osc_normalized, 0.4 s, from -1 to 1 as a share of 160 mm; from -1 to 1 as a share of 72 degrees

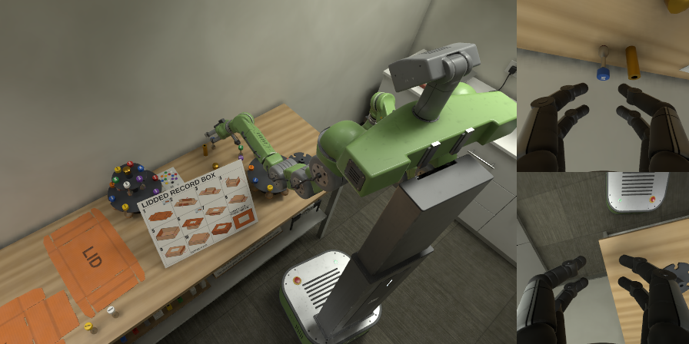R 373 -265 148, 0 0 -100, 0 100 0, 46, tips 18 -31 146, 18 31 147, -18 31 147, -18 -31 147. L 751 328 116, 63 31 -71, -44 90 0, 42, tips 19 29 147, 18 -29 146, -18 -28 146, -18 29 146. Base. Camera -367 696 1324, 54 -30 -79, -44 -90 4

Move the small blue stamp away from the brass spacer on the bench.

[0.000, 0.000, 0.000, 0.000, 0.000, 0.000, 0.27, 0.000, 0.000, 0.000, 0.000, 0.000, 0.000, 0.000, 0.000, 0.000, 0.000, 0.000, 0.000, 0.021, 0.006, -0.031, 0.000, 0.000, 0.000, 0.40, 0.000, -0.016, 0.001, 0.000, 0.017, 0.000, 0.000, 0.015, 0.000, 0.000, -0.013, 0.000, 0.000, 0.000, 0.000]
